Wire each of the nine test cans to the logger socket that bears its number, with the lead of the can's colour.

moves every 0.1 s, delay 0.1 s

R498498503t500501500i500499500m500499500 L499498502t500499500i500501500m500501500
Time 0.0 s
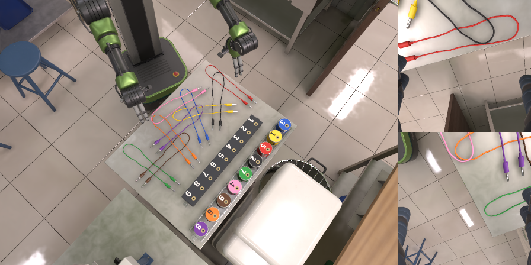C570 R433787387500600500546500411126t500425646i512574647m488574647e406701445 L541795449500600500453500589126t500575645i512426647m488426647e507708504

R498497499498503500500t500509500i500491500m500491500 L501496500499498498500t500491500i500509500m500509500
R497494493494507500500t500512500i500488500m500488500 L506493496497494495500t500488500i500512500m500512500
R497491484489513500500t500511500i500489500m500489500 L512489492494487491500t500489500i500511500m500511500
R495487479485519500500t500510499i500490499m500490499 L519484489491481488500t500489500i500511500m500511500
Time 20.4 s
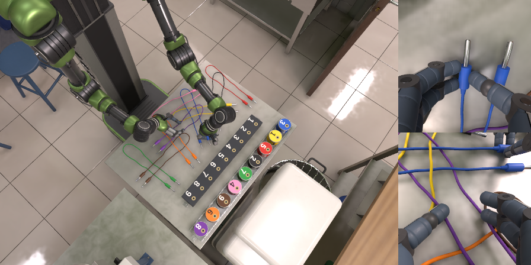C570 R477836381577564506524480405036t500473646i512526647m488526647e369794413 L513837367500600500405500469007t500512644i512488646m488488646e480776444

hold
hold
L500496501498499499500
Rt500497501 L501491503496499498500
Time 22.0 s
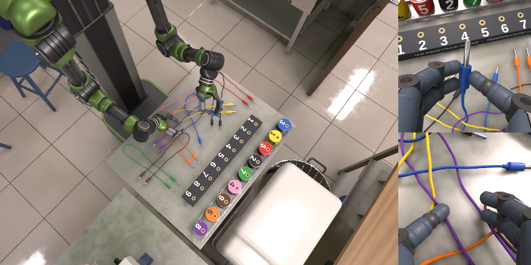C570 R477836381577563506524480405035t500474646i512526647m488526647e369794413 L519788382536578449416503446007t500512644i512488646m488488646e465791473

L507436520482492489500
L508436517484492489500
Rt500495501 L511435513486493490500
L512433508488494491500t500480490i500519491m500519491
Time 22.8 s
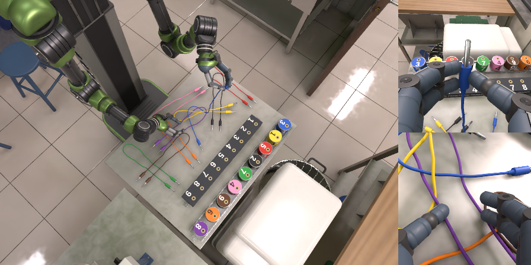C570 R477836381577564506524480405036t500473645i512526647m488526647e370794412 L527743390560548436426501432007t500512644i512488646m488488646e471789470

L515432500493495493500
L515432499493495493500
L514433499493495493500
L514435499493495493500
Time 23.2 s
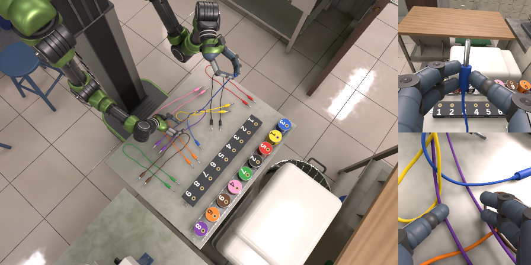C570 R477836381577564506524480405036t500473645i512526647m488526647e369794412 L533720389567538436430501428007t500512644i512488646m488488646e485781459

L513442500494496493500
L511450500494496494500
L508463501
L505475501497498497500
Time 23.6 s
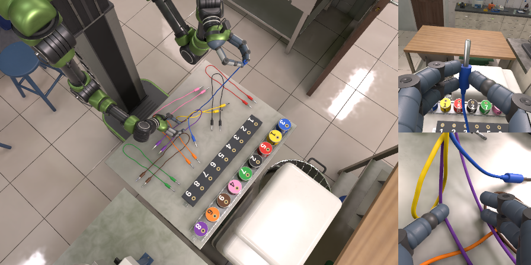C570 R477836381577564506524481405036t500473645i512526647m488526647e369794413 L538701389572528437434500425007t500512644i512488646m488488646e496770449

L502487501
hold
hold
Rt500495501 L499499500
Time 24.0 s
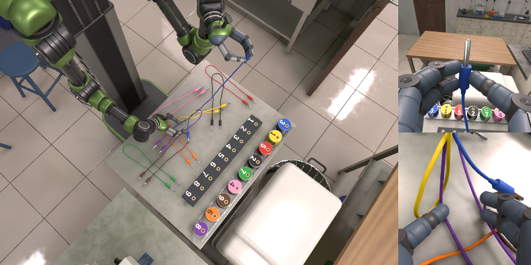C570 R477836381577564506523480405036t500473645i512526647m488526647e369794413 L539696389574526437435500424007t500512644i512488646m488488646e499766446

hold
hold
hold
L500496501
L500491500
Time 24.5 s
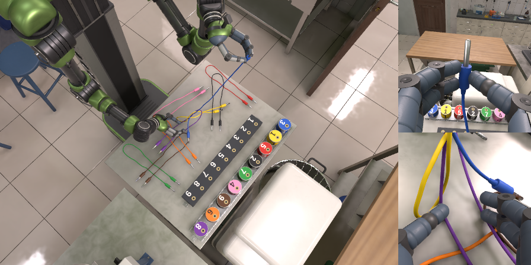C570 R477836381577563506523480405036t500473645i512526647m488526647e369794413 L538696389574526437435500424007t500512644i512488646m488488646e499766446

Rt500495502 L501481500
L501472499499500499500
L502460498
L503453498498500498500
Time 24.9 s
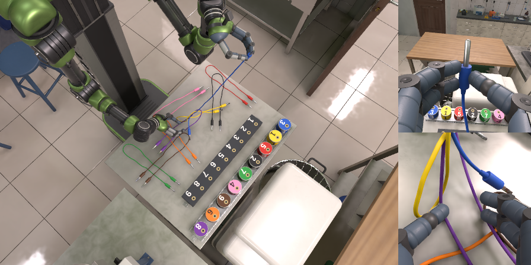C570 R477836381577564506524480405036t500473646i512526647m488526647e369794413 L539691389574526437435500424007t500512644i512488646m488488646e502762444

L504447497
L504445497498500498500
Rt500494501 L503444498
L503444498498500498500
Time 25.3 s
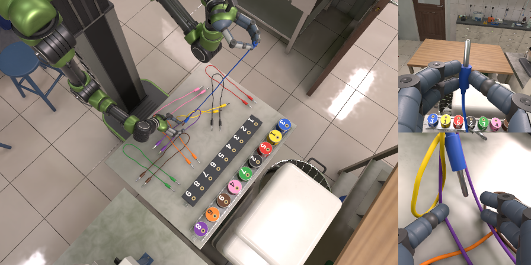C570 R477836381577563506524481405036t500473646i512526647m488526647e369794413 L540674387574523437435500424007t500512644i512488646m488488646e510747437

L503443498498500498500
L504443498498500497500
Rt500495500 L503443498
L503445498498500497500
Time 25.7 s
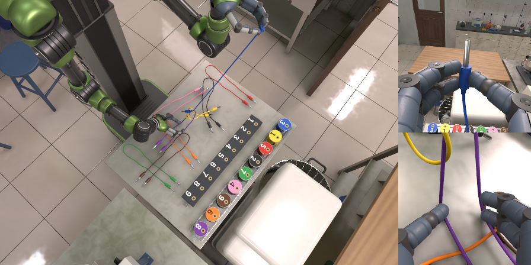C570 R477836381577563506524481405036t500473646i512526647m488526647e369794413 L542656386574521436435500424007t500512644i512488646m488488646e516730432

L502449498
Rt500495501 L502460498t500488494i500510496m500509496
L501472499t500508506i500495504m500495504
L501483499t500507506i500496504m500496504
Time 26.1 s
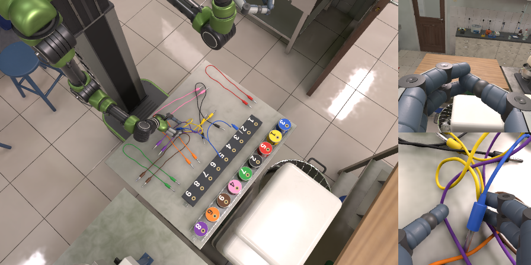C570 R477836381577563506523480405036t500473645i512526647m488526647e369794413 L543640385575518436435500424000t500502640i512498642m488498642e518714429

L500492500t500505505i500498503m500498503
Lt500500502i500501501m500501501
Lt500497498i500502499m500502499
R499500500500500500500 Lt500487493i500510495m500510495
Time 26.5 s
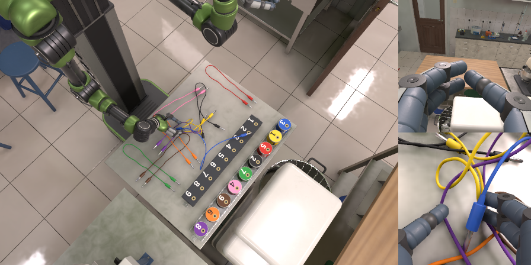C570 R477836381577563506523480405036t500473645i512526647m488526647e369794413 L543634385575518436435500424000t500508645i512494646m488494646e519710429

Lt500479488i500516492m500516492
Lt500479488i500517492m500517492
Rt500496501
Rt500497501 Lt500483489i500514492m500514492
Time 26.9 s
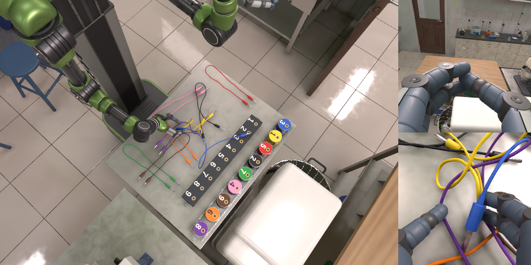C570 R477836380577563506523481405038t500471646i512526647m488526647e369794413 L543634385575518436435500424000t500502642i512498644m488498644e519710429

Lt500484489
R499500501t500498501 L500504501t500491493i500507495m500507495
R500499501500500501500 L501511501501499501500t500509500i500490500m500490500
R500497499501501502500t500498501 L502525501502498501500t500524503i500477503m500477503
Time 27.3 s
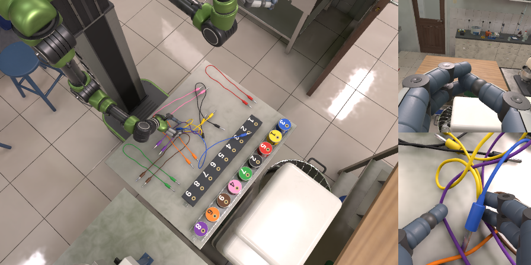C570 R477836380577563506523481405038t500471646i512526647m488526647e369794413 L543634385575518436435500424000t500502642i512498644m488498644e519710429

R500495498502503504500t500499501 L504539502504496502500t500526504i500475503m500475503
R499494497505505508500 L506556502505495502500t500520503
R499494498508507512500t500503499 L507569502506494503500i500491501m500491501
R498495498510509514500 L508578502507493504500i500497500
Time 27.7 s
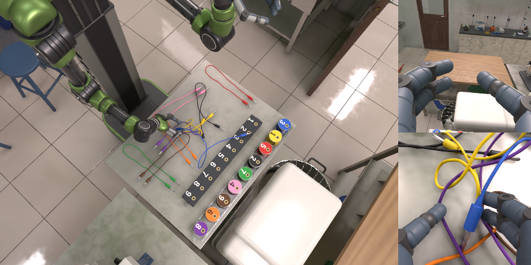C570 R477835380575566506522483404039t500470647i512526647m488526647e370794412 L545644385576521439437501422027t500523645i512479647m488479646e517719429

R498496498510510515500 L509582502508493504500
R498497498510510516500 L509583502508493504500t500500501
R498496498510510516500 L509583503508493504500
R498497498511509516500 L509583503508493504500t500499501i500501500m500501500
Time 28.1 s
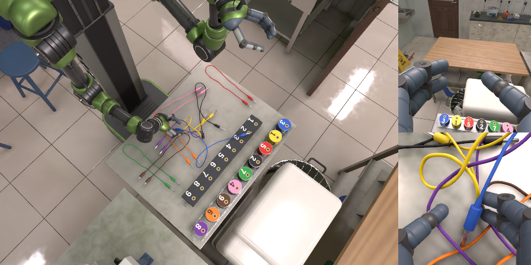C570 R477834379563578506512499401037t500472646i512526647m488526647e374795409 L549674385580530448444506417038t500529645i512473647m488473647e510742433

R498497498510509515500 L510583502508493504500t500499500
R498498498509508514500 L510584502507492504500
R498498498508507512500 L509584502507492504500
R498498499506506509500 L509584502508492504500
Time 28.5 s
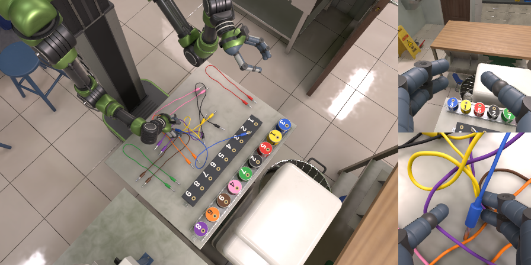C570 R476834378550586510501511401036t500472646i512526647m488526647e379794405 L552699386582537456450511414037t500528646i512474647m488474647e499763441

R499498500504504506500 L509583502508493504500
L509583502508493504500
L509583502507493504500
L510584502507493503500
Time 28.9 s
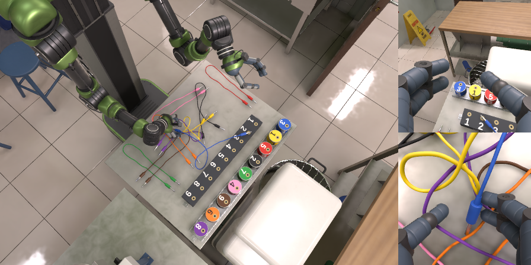C570 R475833378541590513493518402036t500472646i512526647m488526647e381794404 L556732387584545469458517411036t500527646i512474647m488474647e486777452

L510584502507493503500
R499500500500500500500 L510584502508493504500
L510584502508493504500
L510583502508493504500
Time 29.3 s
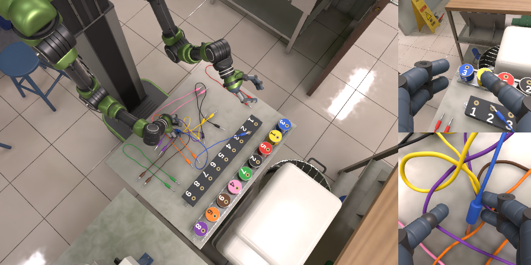C570 R475833378541590513493518402036t500472646i512526647m488526647e382794404 L560760387584550480465523409036t500527646i512474647m488474647e475786462

L509582502507493503500
L508574502506494503500
L507564502505495503500
L505548502504496502500
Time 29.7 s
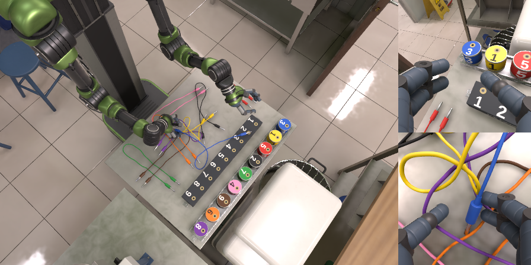C570 R475833378541590514493518402036t500472646i512526647m488526647e382794403 L563786388583555491470529409036t500527646i512474647m488474647e470789467

L503532501503497501500
L501517501
hold
hold
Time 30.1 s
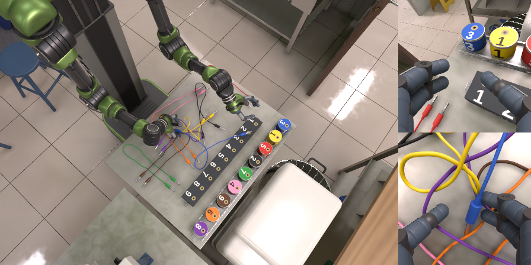C570 R475833378541590514493518402036t500472646i512526647m488526647e382794403 L565802388582557498474533409036t500527646i512474647m488474647e469789468

hold
R498500499502508496500t500503500i500497500m500498500
R496501497504516493500t500506500i500495500m500495500
R493502495506522490500
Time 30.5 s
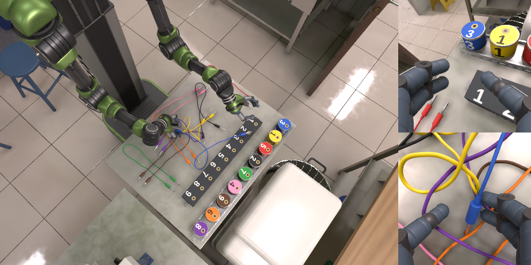C570 R475833377543589513489519402034t500474646i512525647m488525646e381794404 L565803388582557498474533409036t500527646i512474647m488474647e469789468

R493501495506522490500t500506500i500495500m500495500
R494501497504516492500t500506500i500495500m500495500
R497500498t500506500i500495500m500495500
Rt500506500i500495500m500495500 L500500500
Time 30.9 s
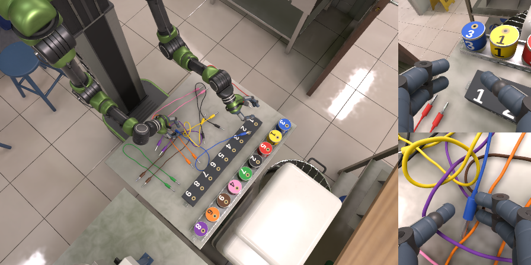C570 R473834376555583507470527408021t500481646i512519647m488519647e372794411 L565803388582557498474533409036t500527646i512474647m488474647e469789468

R500500500500501500500t500506500i500495500m500495500
Rt500506500i500495500m500495500
Rt500506500i500495500m500495500
Rt500506500i500495500m500495500
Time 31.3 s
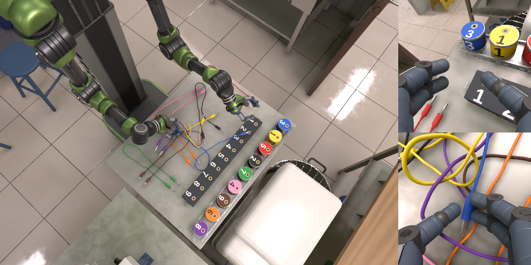C570 R474834375555583506469527409009t500488646i512514647m488514647e371794412 L565803388582557498474533409036t500527646i512474647m488474647e469789468

Rt500506500i500495500m500495500
Rt500506500i500495500m500495500
Rt500506500i500495500m500495500
Rt500505500i500494500m500495500
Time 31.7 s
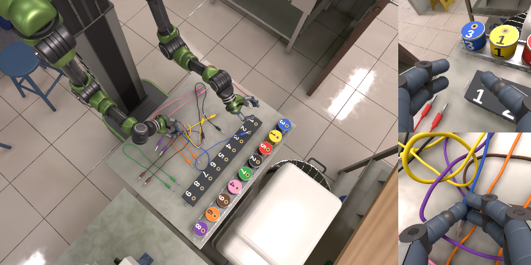C570 R473834376555583506469527409000t500495646i512509647m488509647e371794412 L565803388582557498474533409036t500527646i512474647m488474647e469789468

Rt500501500i500494500m500499500
Ri500494499
Rt500507497i500496498m500495498
Rt500499499i500500499m500498500
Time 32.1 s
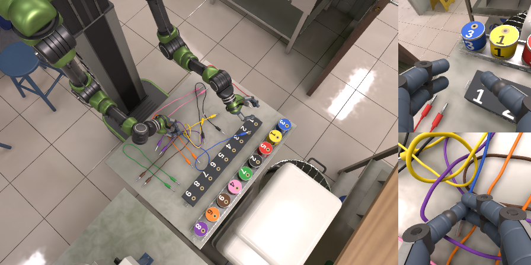C570 R473834376555583506469527409000t500495647i512504647m488507647e371794412 L565803388582557498474533409036t500527646i512474647m488474647e469789468

Rt500509496i500496497m500494498
hold
hold
hold
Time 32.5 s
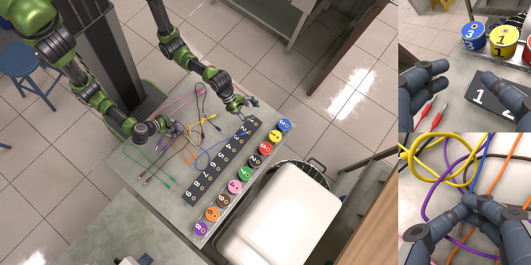C570 R473834376555583506469527409000t500498645i512505646m488506647e371794412 L565803388582557498474533409036t500527646i512474647m488474647e469789468

hold
hold
R500499501500502501500t500506497
R500499501500504502500t500500499i500500499m500500499
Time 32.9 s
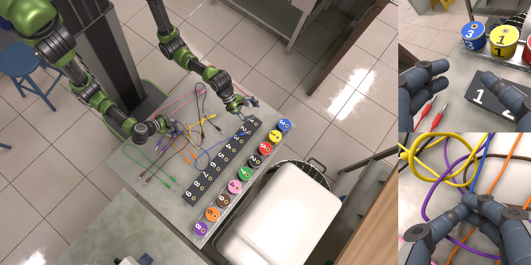C570 R473834376555583506469527409000t500498646i512505647m488506647e371794412 L565803388582557498474533409036t500527646i512474647m488474647e469789468

R500499501500508504500t500489500i500509500m500509500
R500498501501511507500t500481500i500515500m500515500
R500498501501516510500t500482500i500515500
R500498501501520512500
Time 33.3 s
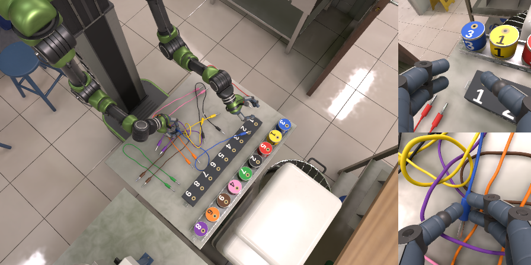C570 R474834375550586502459526413011t500486646i512514646m488514647e370794412 L565803388582557498474533409036t500527646i512474647m488474647e469789468

R501498502501523514500
R501498502501524514500m500502500
R501500501501524514500
R501503501501524514500
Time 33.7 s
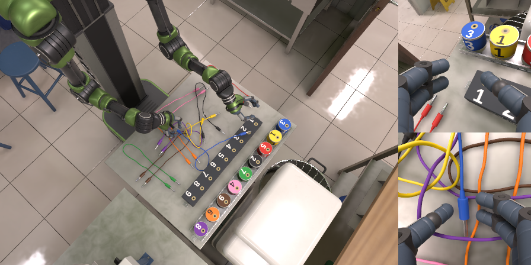C570 R474834375534594492434518427026t500478645i512521646m488521647e369794412 L565803388582557498474533409036t500527646i512474647m488474647e469789468

R501505501501521512500
R501506501501517510500
R500505501501512507500
R500504501500508505500
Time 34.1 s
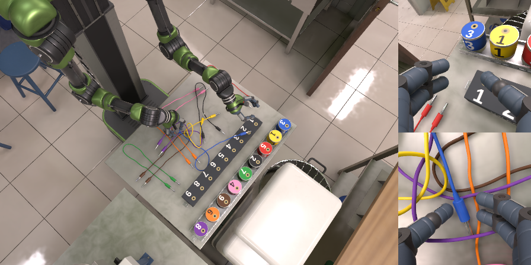C570 R474836375518597487417508445026t500478645i512521646m488521647e371794410 L565803388582557498474533409036t500527646i512474647m488474647e469789468

R499502501500504503500i500500501
hold
hold
hold
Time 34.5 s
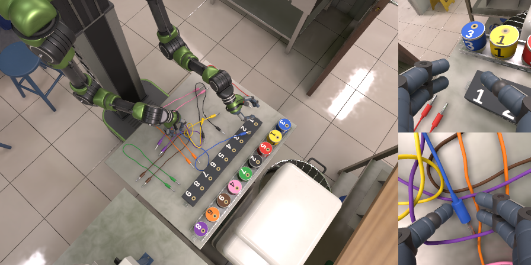C570 R474836375514598486414505450026t500478645i512520646m488521647e372794409 L565803388582557498474533409036t500527646i512474647m488474647e469789468

hold
hold
hold
R500500503498487502500t500504500i500496500m500495500
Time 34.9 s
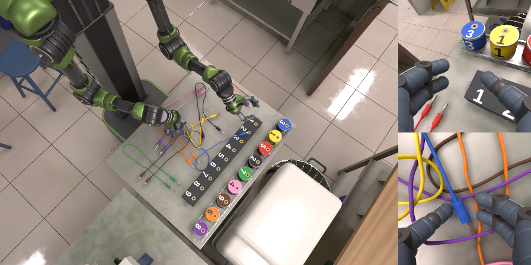C570 R474836375514598486414505450025t500478645i512520647m488521647e372794409 L565803388582557498474533409036t500527646i512474647m488474647e469789468

R501500505497477504500i500495500
R502500504497478504500t500504500m500495500
R501500503499487502500t500505500i500494500m500495500
R500500501500495501500i500494500m500495500
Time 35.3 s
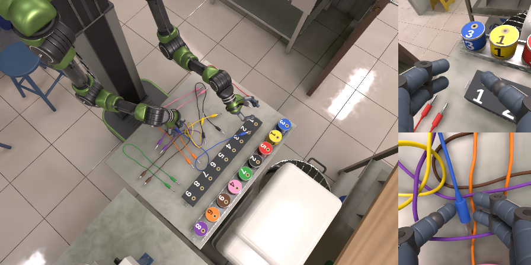C570 R474836376513598486426500433018t500482645i512517647m488516647e375795408 L565803388582557498474533409036t500527646i512474647m488474647e469789468

Rt500505500i500494500m500495500
Rt500502500i500494499m500494500
Rt500499500i500493499m500499500
R500500501i500493499
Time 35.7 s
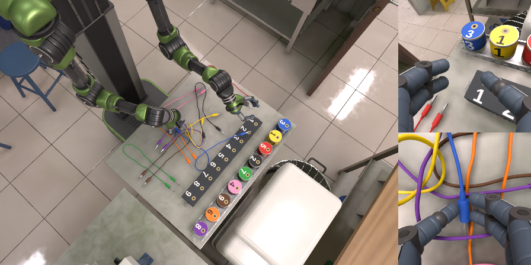C570 R474836377513598486427500431010t500485646i512513647m488512647e376795407 L565803388582557498474533409036t500527646i512474647m488474647e469789468

hold
Rt500501499i500499499m500498499
Rt500511496i500493497m500491497
Rt500519492i500487494m500485494
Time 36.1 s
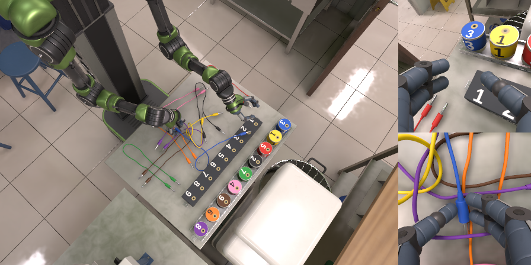C570 R474836377513598486427500431011t500483646i512510647m488512647e376795407 L565803388582557498474533409036t500527646i512474647m488474647e469789468

Rt500519492i500486494m500485494
Rt500516493
Rt500509497i500492497m500491496
Rt500504499i500496499m500495498
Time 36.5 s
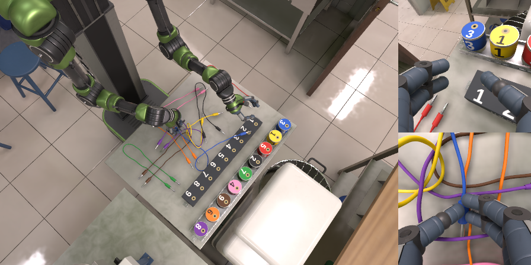C570 R474836377513598486427500431000t500491643i512505645m488507646e376795407 L565803388582557498474533409036t500527646i512474647m488474647e469789468

Rt500500501i500499500m500498500
hold
Rt500497501i500503500m500501500
Rt500493501i500509501m500507500
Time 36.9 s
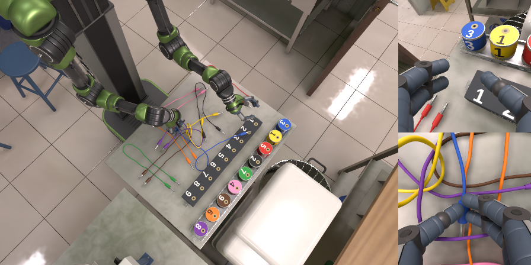C570 R474836377513598486427500431000t500490644i512505645m488508646e376795407 L565803388582557498474533409036t500527646i512474647m488474647e469789468

Rt500491502i500513501m500510500
Rt500491502m500510501
Rt500494502
Rt500498501i500505501
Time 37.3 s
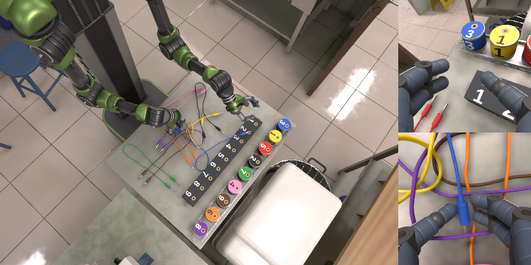C570 R474837377513598486427500431018t500481645i512515646m488517646e376795407 L565803388582557498474533409036t500527646i512474647m488474647e469789468

Ri500504501m500501500
Ri500504501
Rt500500499
Ri500503501
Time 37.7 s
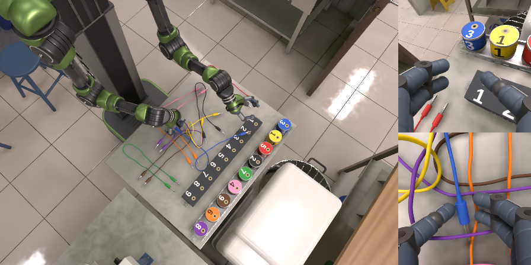C570 R474837377513598486427500431021t500480646i512518646m488519647e376795407 L565803388582557498474533409036t500527646i512474647m488474647e469789468

R499501501503501503500
R499502502506502506500
R499503502508503508500
R499503503509503508500
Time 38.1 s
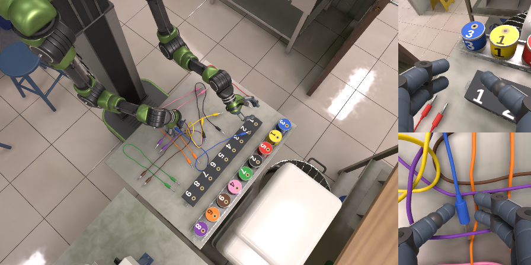C570 R474837377509599490426500432021t500480645i512519647m488518646e378795407 L565803388582557498474533409036t500527646i512474647m488474647e469789468

hold
hold
hold
hold
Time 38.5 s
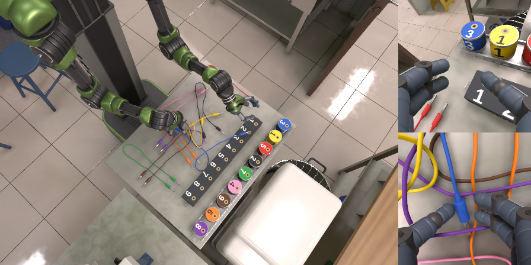C570 R474837377503600496425500434022t500480645i512519646m488518646e382794405 L565803388582557498474533409036t500527646i512474647m488474647e469789468

R499502503498496504500t500504500i500496500m500495500
R499502504496493506500
Rt500504500i500496500
R500502503498497503500t500504500i500496500m500495500
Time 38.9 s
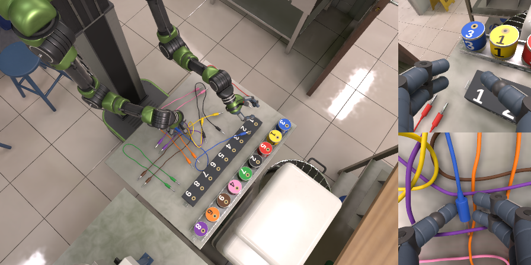C570 R474837378499600493428495431016t500483645i512518646m488515647e383794404 L565803388582557498474533409036t500527646i512474647m488474647e469789468

Rt500499500i500495500m500495500
Rm500495500
Ri500495500m500500499
Ri500495500m500501500
